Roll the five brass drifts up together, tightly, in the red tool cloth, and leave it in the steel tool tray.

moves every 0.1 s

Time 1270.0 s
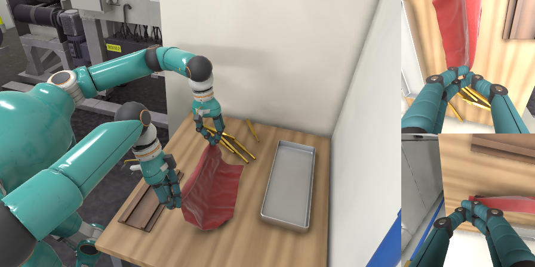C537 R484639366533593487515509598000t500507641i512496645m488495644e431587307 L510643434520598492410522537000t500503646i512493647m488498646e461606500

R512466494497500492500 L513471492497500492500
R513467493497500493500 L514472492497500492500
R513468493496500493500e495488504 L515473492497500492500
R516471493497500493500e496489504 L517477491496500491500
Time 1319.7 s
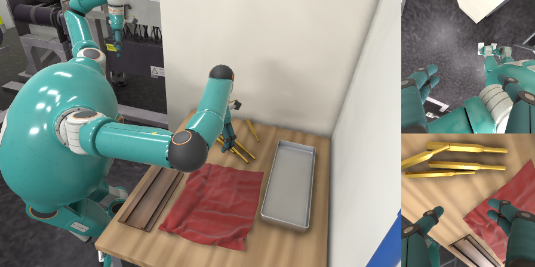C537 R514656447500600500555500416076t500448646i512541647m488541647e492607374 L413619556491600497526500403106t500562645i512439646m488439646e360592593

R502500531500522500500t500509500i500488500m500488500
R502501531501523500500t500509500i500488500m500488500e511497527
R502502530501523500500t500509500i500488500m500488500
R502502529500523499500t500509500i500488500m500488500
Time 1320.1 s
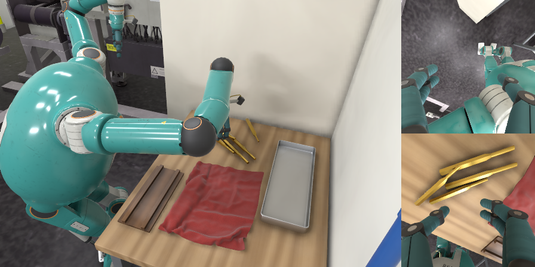C537 R515656460500600500523500403052t500459646i512528647m488528647e497606386 L413619556491600497526500403106t500562645i512439646m488439646e360591593

R502503527500523499500t500511500i500495500m500495500
R502503525500523500500t500512500i500495500m500495500
R501505523500523500500t500512500i500496500m500497500
R501505521500522499500t500512500
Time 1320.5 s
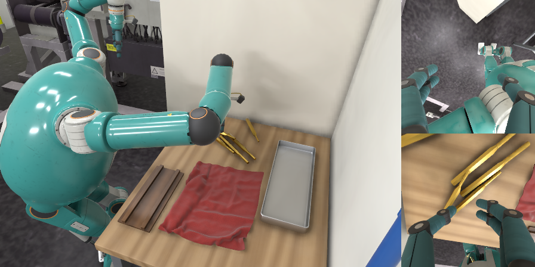C537 R516658471500600499488499401033t500472646i512521647m488521647e500607397 L413619556491600497526500403106t500562645i512439646m488439646e360591593

R501505519501521499500t500506499i500494499m500494499
R500506517501520500500t500503500i500499500m500499500
R500506515500519500500t500505498i500497499m500496499
R500506513500518500500t500502500i500502500m500501500
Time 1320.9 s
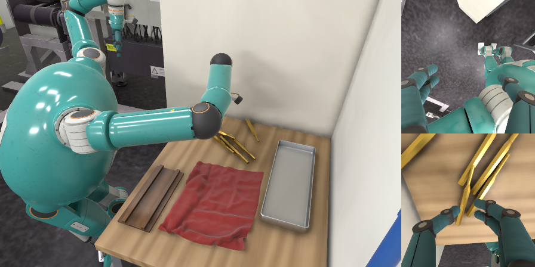C537 R516660479500600500458500409023t500478645i512518646m488518646e501608405 L413619556491600497526499403106t500562645i512439646m488439646e360591593

R500506511500517500500
R500506509500515500500e500497508
R500505508500513499500e500498507
R499504506500511499500e500500504
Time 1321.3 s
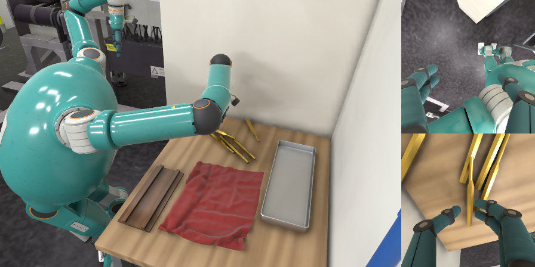C537 R516663482500600500441500419024t500479645i512520646m488519646e502608409 L413619556491600497526499403106t500562645i512439646m488439646e360591593

R500503503501507500500e500500501
hold
hold
hold
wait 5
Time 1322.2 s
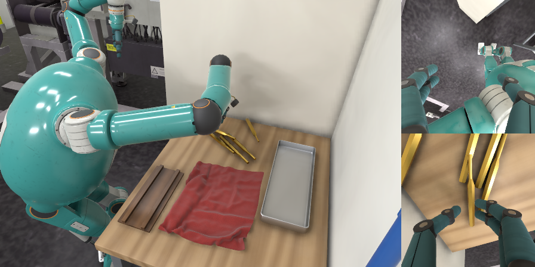C537 R516663483500600500436500423024t500478645i512520646m488519646e502608409 L413619556491600497526499403106t500562645i512439646m488439646e360591593

R500506500
R500511500
R500512500
R500509501
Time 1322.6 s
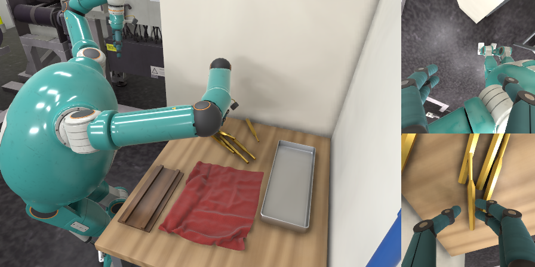C537 R516667483500600500436500423024t500478645i512520646m488519646e502609409 L413619556491600497526499403106t500562645i512439646m488439646e360591593

R500505501
hold
hold
R500501500
R500502500
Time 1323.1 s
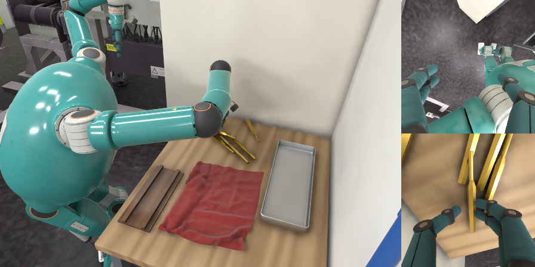C537 R516668483500600500436500423024t500478645i512520646m488519646e502610409 L413619556491600497526499403106t500562645i512439646m488439646e360591593

R500504501
R501505501m500501500
R502504501
R502503502
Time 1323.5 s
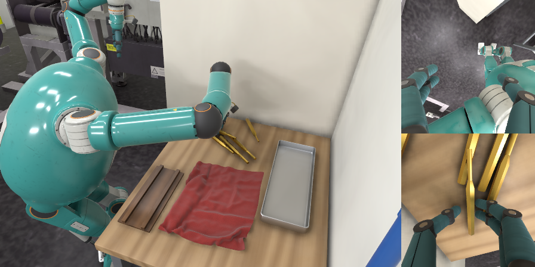C537 R516670484500600500436500423025t500478645i512520646m488520646e502611409 L413619556491600497526499403106t500562645i512439646m488439646e360591593

R501503502
R501503501
hold
hold
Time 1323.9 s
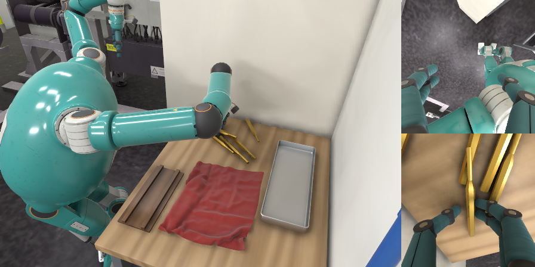C537 R517671484500600500436500423025t500478645i512520646m488520646e502612410 L413619556491600497526499403106t500562645i512439646m488439646e360591593

Rm500500501
R500501500
hold
hold
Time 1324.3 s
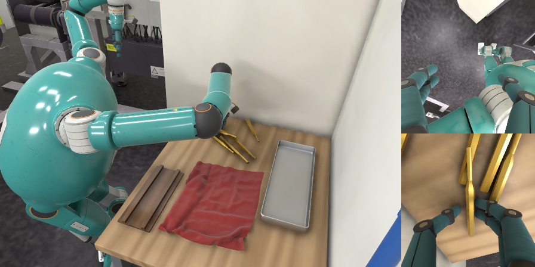C537 R517671484500600500436500423024t500478645i512520646m488519647e502612410 L413619556491600497526499403106t500562645i512439646m488439646e360591593

Rt500504500i500497500
Rt500505500i500496500
Ri500496500
Rt500505500i500496500
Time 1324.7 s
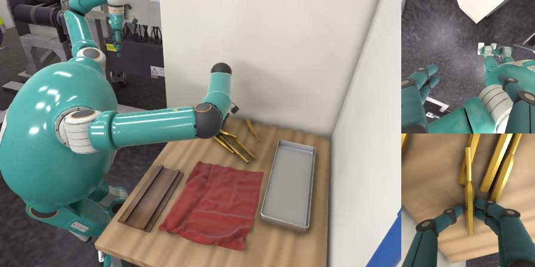C537 R517671484500600500436500423019t500483645i512518646m488519647e502612410 L413619556491600497526499403106t500562645i512439646m488439646e360591593

Rt500505500i500501500
Rt500505500i500501500
Rt500505500
Rt500505500
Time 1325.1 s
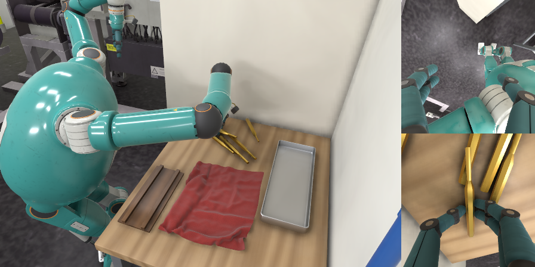C537 R517671484500600500436500423014t500487645i512518647m488519647e502612410 L413619556491600497526499403106t500562645i512439646m488439646e360591593

Rt500505500
Rt500507497i500493498m500493498
Rt500515492i500485495m500485495
Rt500521487i500479492m500479492
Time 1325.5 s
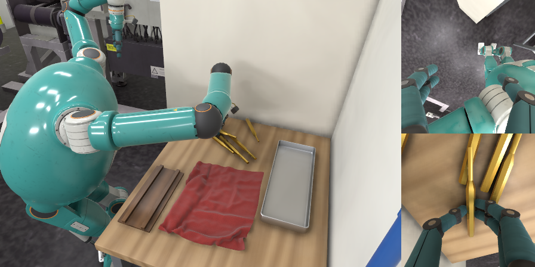C537 R517671484500600500436500423011t500491646i512518647m488518647e502612410 L413619556491600497526499403106t500562645i512439646m488439646e360591593

Rm500481492
Rt500519489i500482493m500482493
Rt500514493i500486495m500486495
hold
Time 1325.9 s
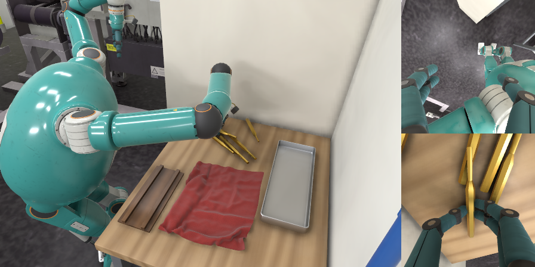C537 R517671484500600500436500423009t500491645i512517646m488517646e502612410 L413619556491600497526499403106t500562645i512439646m488439646e360591593

Rt500515493
hold
hold
hold
R500498500
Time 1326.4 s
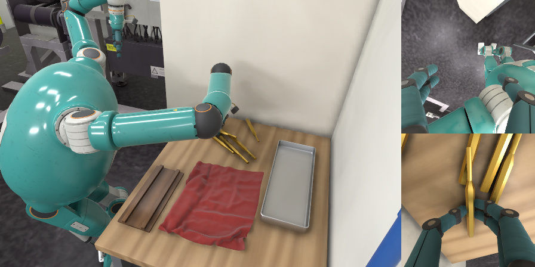C537 R517671484500600500436500423009t500491645i512517646m488517646e502612410 L413619556491600497526499403106t500562645i512439646m488439646e360591593

R500496500
R500493500
R500491500
R500489500
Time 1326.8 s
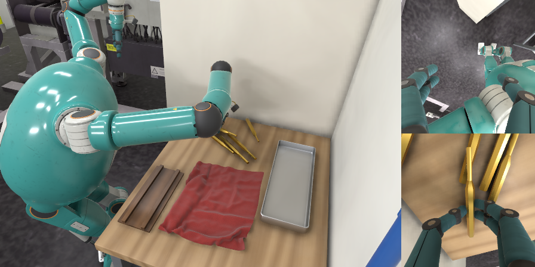C537 R517669484500600501436500423009t500491645i512517646m488517646e502611410 L413619556491600497526499403106t500562645i512439646m488439646e360591593

R500488500t500517492i500485495
R500489500t500519490i500484494m500484494
R500492500t500521488i500482493m500482493
Rt500522487i500481492m500481492
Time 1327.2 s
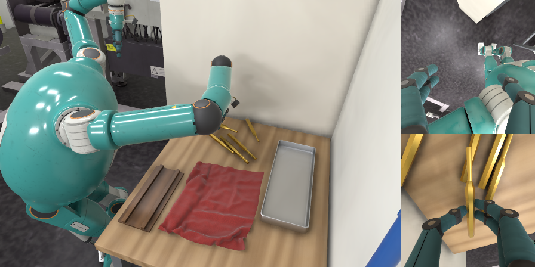C537 R517664484500600501436501423009t500491645i512516646m488517646e502608410 L413619556491600497526499403106t500562645i512439646m488439646e360591593

Rt500522488
hold
hold
R500499486499497500500
R501498471499493500500
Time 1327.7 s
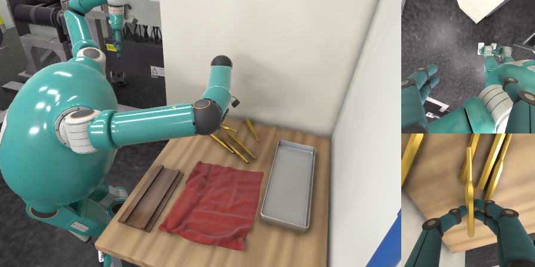C537 R517664484500600500437500423008t500491645i512516646m488517646e502608408 L413619556491600497526499403106t500562645i512439646m488439646e360591593

R502498460500491500500
R503498454501490501500
R503497452500490501500
R502498452500490500500
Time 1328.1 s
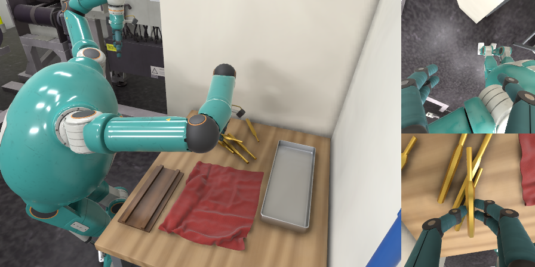C537 R518663462500600500450500414008t500491645i512516646m488517646e498608390 L413619556491600497526499403106t500562645i512439646m488439646e360591593

R501498453500490500500
R500498452500491500500
R498499452499493501500
R495499452499495501500e475493462
